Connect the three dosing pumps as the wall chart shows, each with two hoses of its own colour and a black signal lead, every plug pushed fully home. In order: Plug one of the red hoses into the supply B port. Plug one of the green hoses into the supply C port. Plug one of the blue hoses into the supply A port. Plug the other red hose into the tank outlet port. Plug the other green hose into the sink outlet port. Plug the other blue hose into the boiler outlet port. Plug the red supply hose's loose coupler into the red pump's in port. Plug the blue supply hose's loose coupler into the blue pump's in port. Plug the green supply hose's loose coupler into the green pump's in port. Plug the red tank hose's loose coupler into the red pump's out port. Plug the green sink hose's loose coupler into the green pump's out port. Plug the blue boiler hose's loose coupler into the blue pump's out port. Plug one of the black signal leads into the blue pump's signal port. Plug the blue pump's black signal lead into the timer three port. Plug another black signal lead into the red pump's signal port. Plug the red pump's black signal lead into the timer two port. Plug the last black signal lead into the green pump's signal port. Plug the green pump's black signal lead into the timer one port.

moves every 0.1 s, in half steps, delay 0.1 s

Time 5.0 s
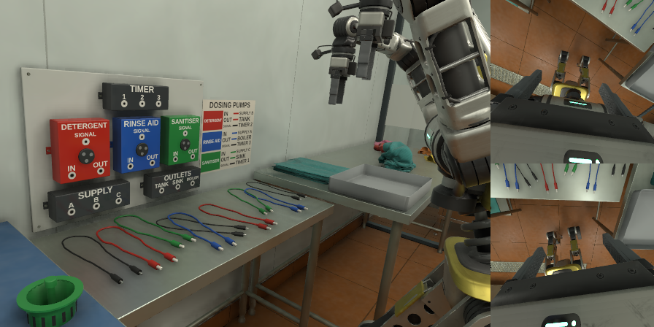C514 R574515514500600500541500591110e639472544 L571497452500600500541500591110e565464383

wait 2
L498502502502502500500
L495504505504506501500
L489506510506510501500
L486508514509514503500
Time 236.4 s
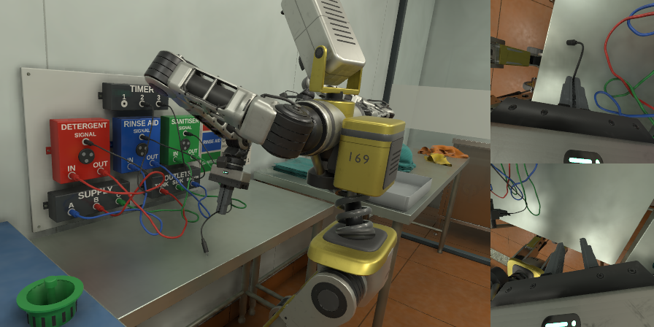C514 R550552566471593480515526595030e633525574 L495601481484596477417500556002e461507453

L521558529504500497500e511540543
L516540522
L511528514
L506516509502500500500
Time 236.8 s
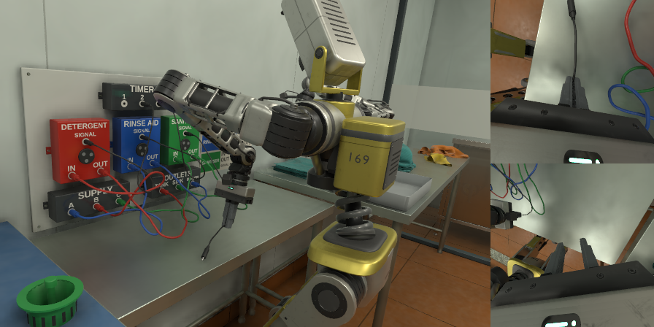C514 R550552566471593479515526595030e633526574 L499611485485596478417500556002e463514460

L503506506502500500527
L500502502
hold
hold
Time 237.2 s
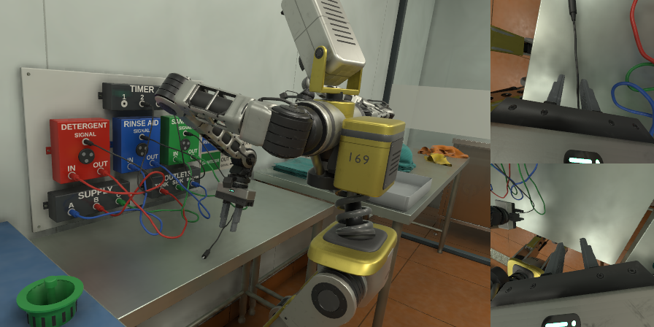C514 R550552566471593479515526595030e633526574 L499612486485597479417500556029e463515461

L500496498
L500478498
L497456496498500500500
L486442480493500505500
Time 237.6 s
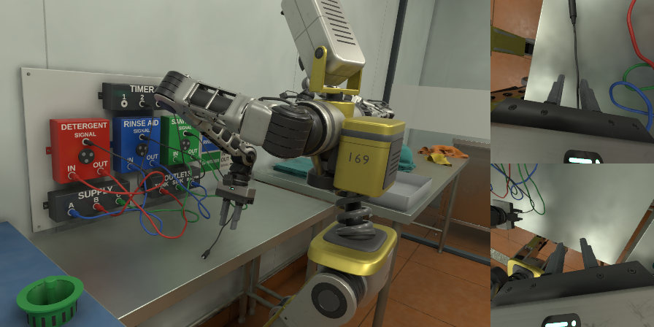C514 R550552566471593479515526595030e633526574 L499607486485596478417500556029e463512459

L473438458486500511500
L459448440478500514500
L454466431476500516500
L462480442480500514500
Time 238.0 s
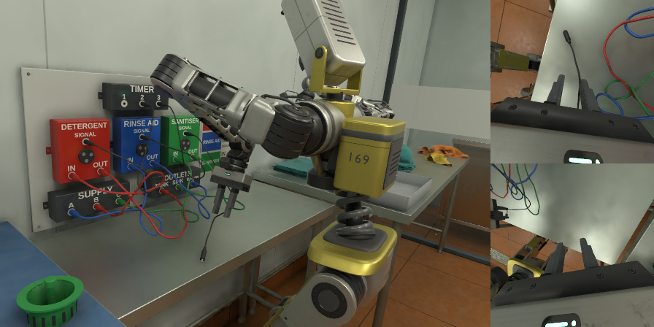C514 R550552566471593479515526595030e633526574 L492597476478592467417500556029e462505454

L475486460486500511500e503480493
L486492478491500506500
L492496491494500503500
hold
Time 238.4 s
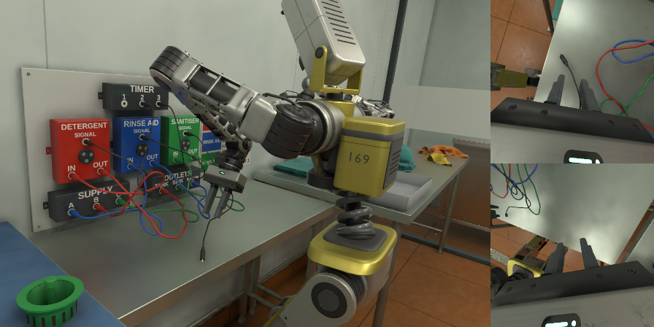C514 R550552566471593479515526595030e633525574 L487594468472587459417500556029e463501452

hold
hold
hold
hold
L500506490500488500500
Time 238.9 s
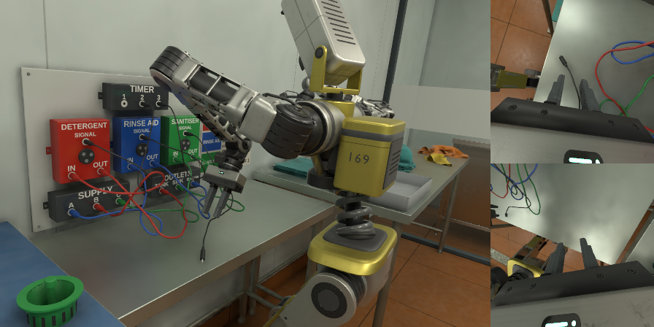C514 R550552566471593479515526595030e633525574 L487594468472587459417500556029e463501452

L498512478500474500500
L494518464500456500500
L492524455500444500500e463544435
L494532450500440500500e452572409
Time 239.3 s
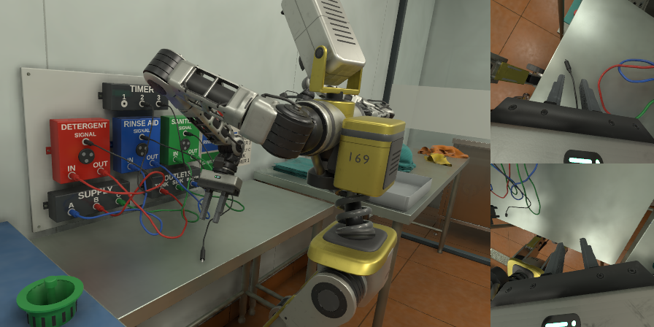C514 R550552566471593479515526595030e633525574 L486597463482587453406500535029e460503448

L492538453500442500500e462580407
L494538466500458500500e479556435
L497532482500478500500
L501520492500490500500
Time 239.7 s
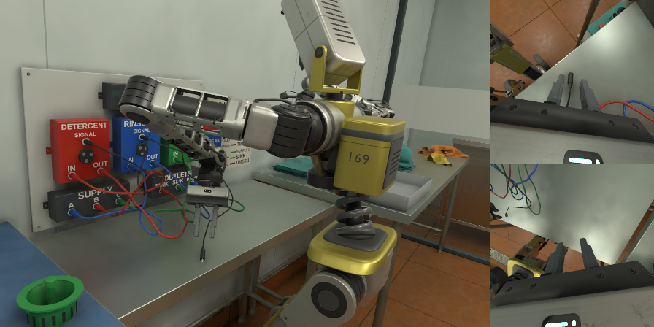C514 R549552566471593479515526595030e633525574 L485605454501587450400500499029e453517431

L501508496
L500502500
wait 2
L500500500
L500502500502500502504
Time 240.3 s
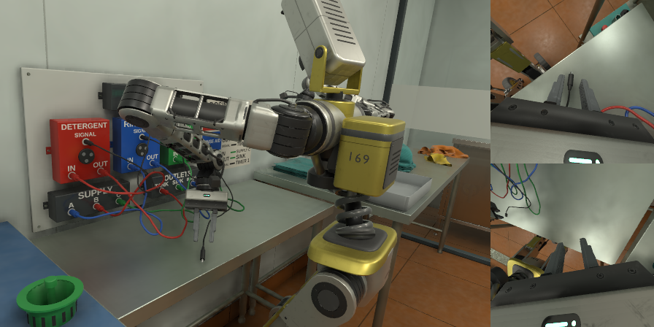C514 R550552566471593479515526595030e633525574 L485607453502587450400500496029e452519429

L500508498520498501500e498518450
L498518498539496502500e498528403
L497530496551494504500e507540375
L498538498553494503500e518540375
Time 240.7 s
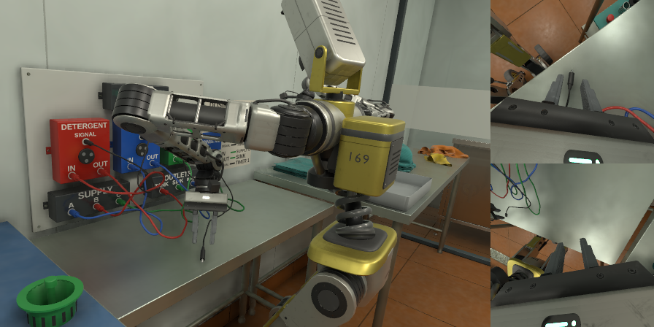C514 R550552566471593479515526595030e633526574 L485609453502593463400500495033e452522419

Re500498500 L500534500537496502500e518532416
L500528500514500502500e508524466
L498516500504500501500e506522489
L498508500500500500466e503516495
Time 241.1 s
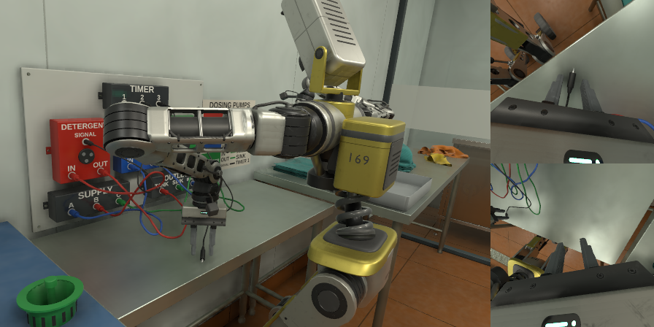C514 R550552566471593479515526595030e633526574 L485616453501599489400500492033e455530401

L500502500500500500500
L500500500
hold
hold
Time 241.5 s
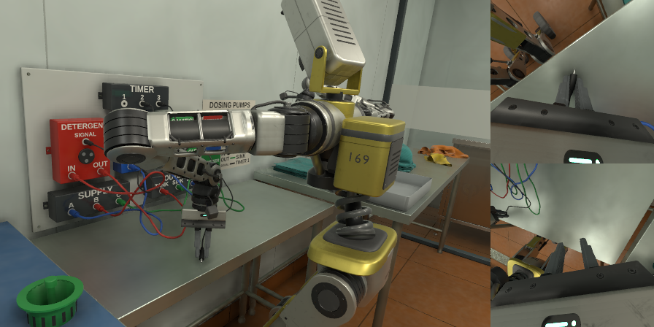C514 R550552566471593479515526595030e633526574 L484617453501599490400500492011e455532400

hold
L500480500
L500458500
L500430500
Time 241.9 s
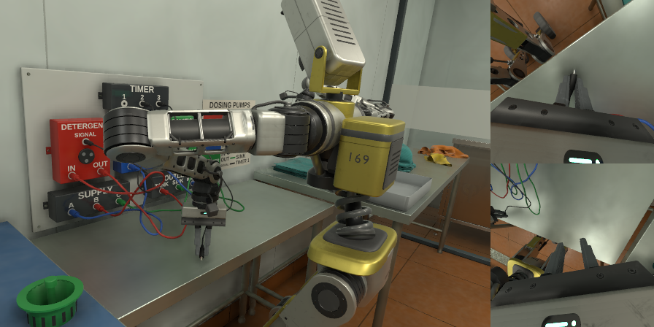C514 R550552566471593479515526595030e633526574 L484614453501599490400500492011e455531399

L500406500
L500386500
L502376500e512442478
L502370500e515440481
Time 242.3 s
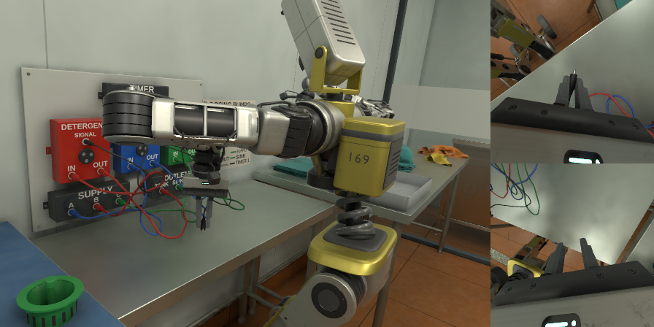C514 R550552566471593479515526595030e633526574 L484593453501600490400500492011e457523394

L498370500498502500500e515442483
L490378502500516500500
L479386506502532500500
L465408510504550497500
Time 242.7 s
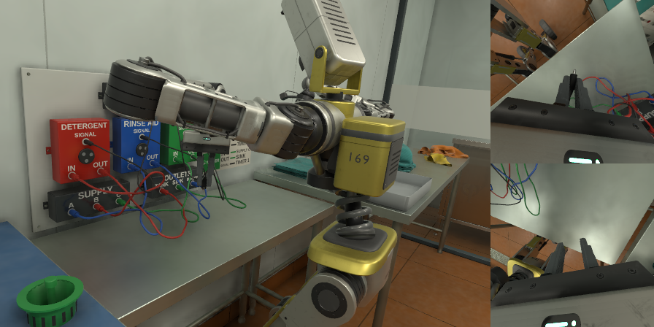C514 R550552566471593479515526595030e633525574 L482563454499600491400499504011e462509389

L454428514504564497500
L444444519502574500500
L439454522498576502500e495486519
L437458525495576505500e492484526
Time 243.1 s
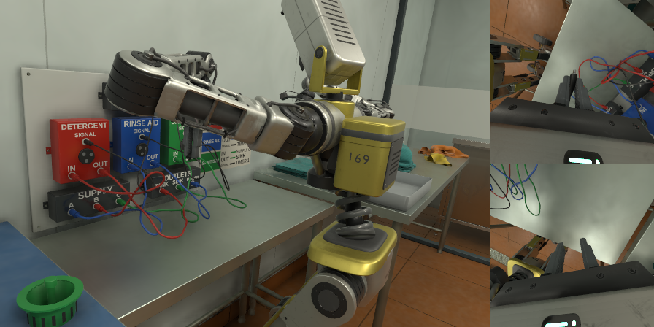C514 R550552566471593479515526595030e633525574 L471549457496600494415500553011e462507390

L438458529493576505500e489484532
L439460533493574509500e490484536
L439460537492574513500e495474533
L442458538493574519500e501468530
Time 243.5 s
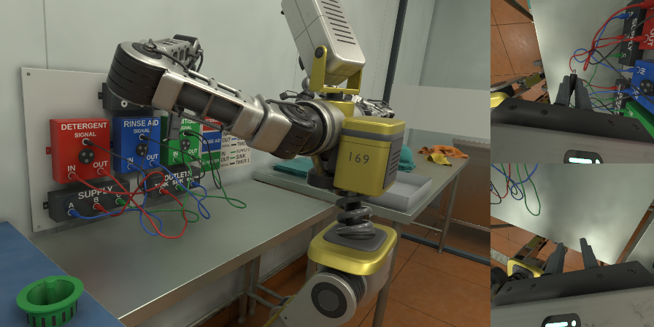C514 R549552566471593479515526595030e633525574 L459542463488599493450500587011e460504396

L442456542494574523500e500474526
L445458546496574527500e499484520
L447458549499574531500e500490512
L452458553503572530500
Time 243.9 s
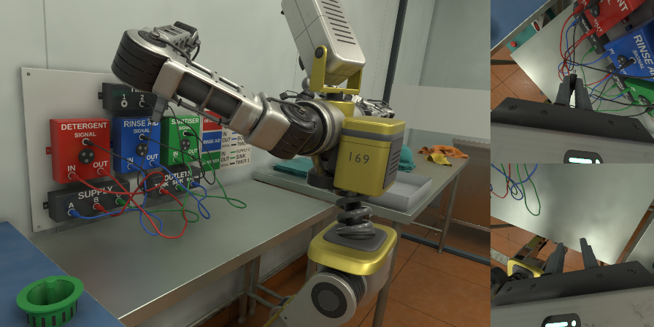C514 R549552566471593479515526595030e633525574 L445531474466594504511500599011e460498402

L455460556507572527500
L449472561507568519500
L448484564506558513500
L456498552505538507500
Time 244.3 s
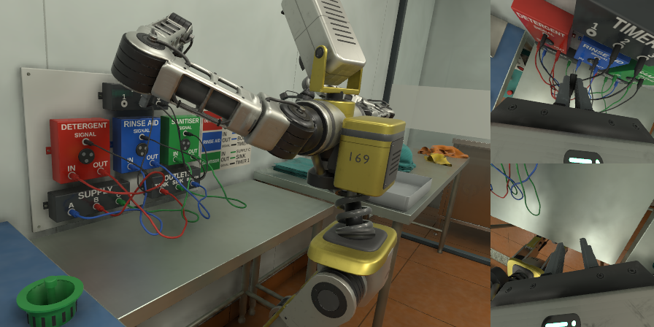C514 R550552566471593479515526595030e633525574 L435525487460588527557500583011e459500404

L468508536503518504500
L481510519
L491506508500502500500
hold
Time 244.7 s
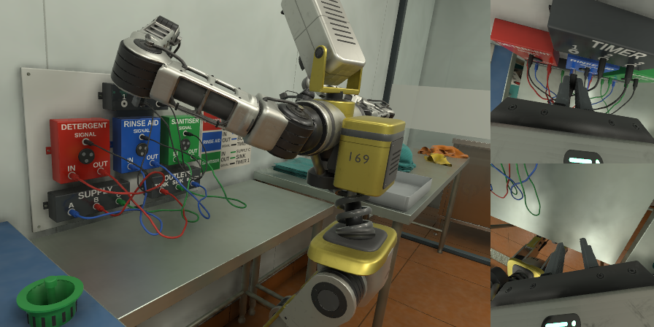C514 R550552566471593479515526595030e633525574 L430526493461587531563500577011e457502407

L500500500
hold
hold
L481504505503502504500
L463508510505502505500
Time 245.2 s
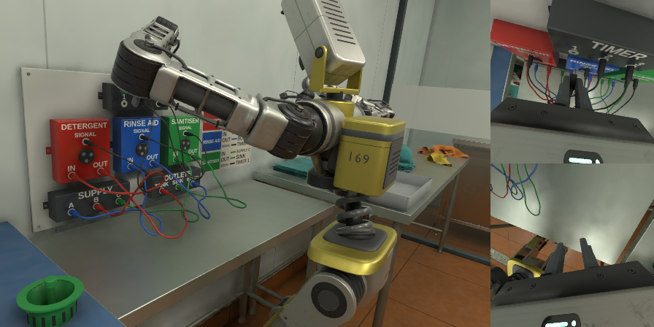C514 R550552566471593479515526595030e633525574 L429526493461587532564500577011e457502407

L465508512
L478504514
L484500515
L484500513
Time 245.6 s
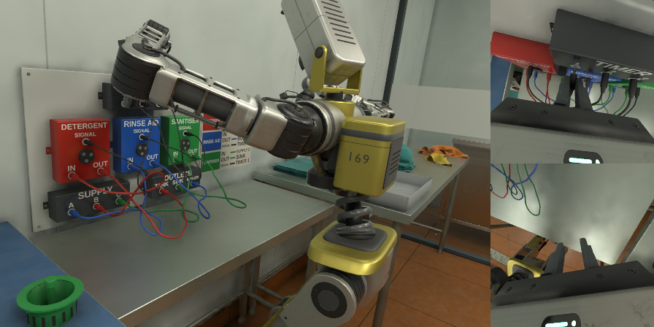C514 R550552566471593479515526595030e633525574 L422528496460585534564500577011e456503410

L484498513
L482496515
L482496515
L482496515
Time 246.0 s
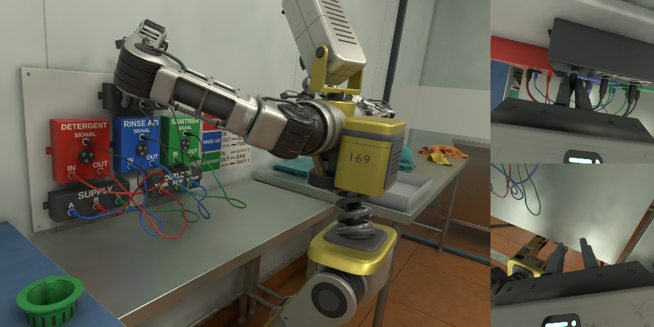C514 R550552565471593480515526595030e633525574 L421528497461586532564500577011e456503412

L495498505
L500500500
L502500498
hold
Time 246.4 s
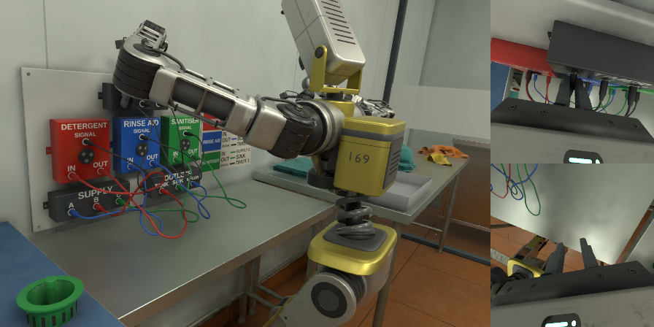C514 R549552566471593479515526595030e633525574 L420528497460585533564500577011e456503412

L502498500
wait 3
L502498500500500500528
hold
hold
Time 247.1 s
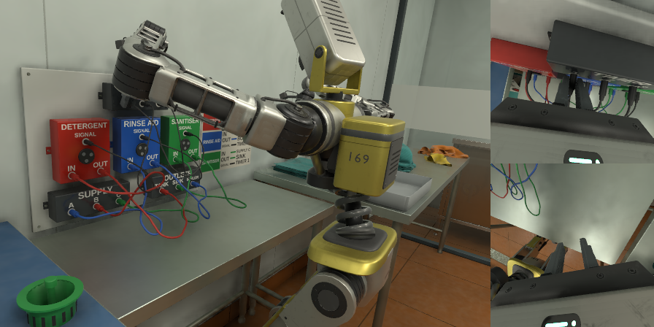C514 R550552566471593479515526595030e633525574 L421527497460585533564500577040e456503412

hold
L505490495
L516472485
L532448474502500502500
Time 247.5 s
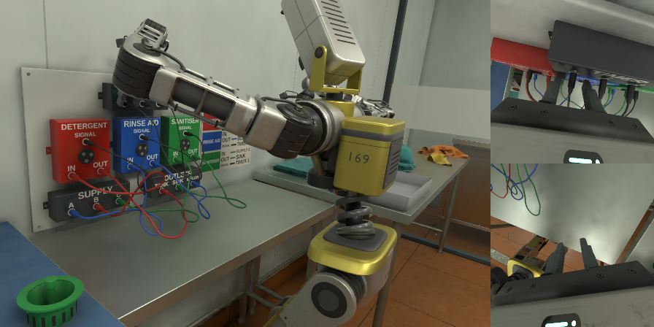C514 R549552566471593479515526595030e633525574 L422526497460585534564500577039e456503411

L546428462503500504500
L555422454506500509500
L559424452511500514500
L553438455513500514500
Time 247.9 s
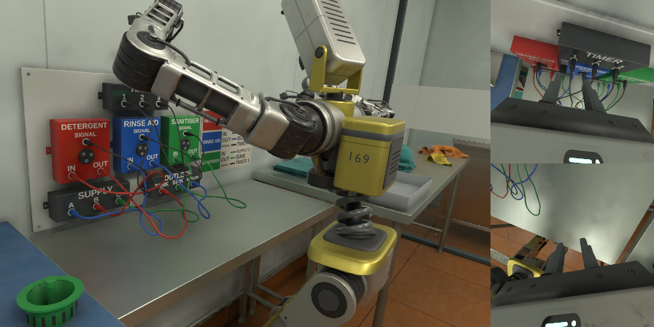C514 R550552566471593479515526595030e633525574 L433509487454580538564500577039e460498402

L541454465510500512500
L525472480507500507500
L513486492505500503500
L506496497
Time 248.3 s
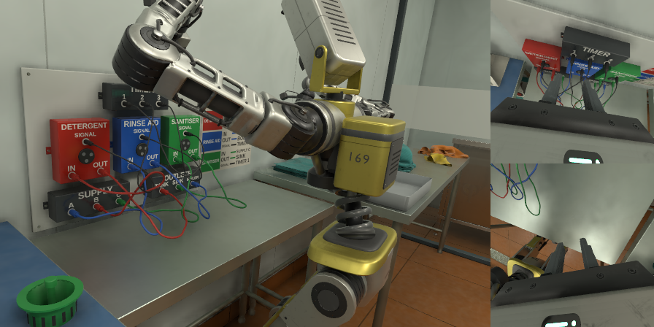C514 R550552566471593479515526595030e633525574 L440502482449575543564500577039e462498397

hold
hold
hold
hold
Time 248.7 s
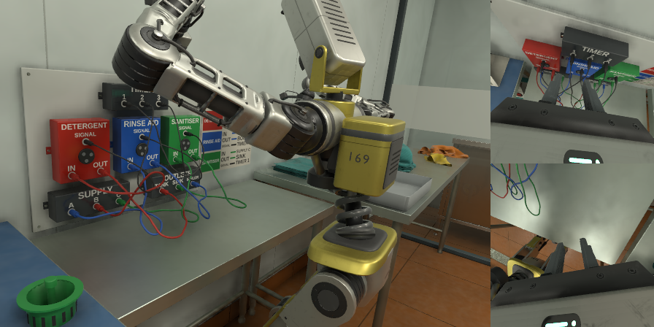C514 R550552566471593479515526595030e633525574 L440502481449574543564500577039e462498396

hold
hold
hold
hold
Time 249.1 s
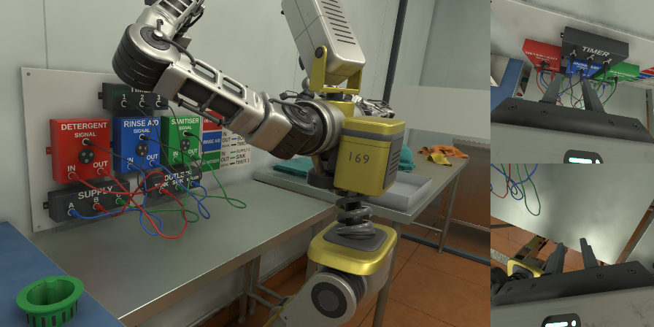C514 R550552566471593479515526595030e633525574 L440502481449575543564500577039e462498396

done
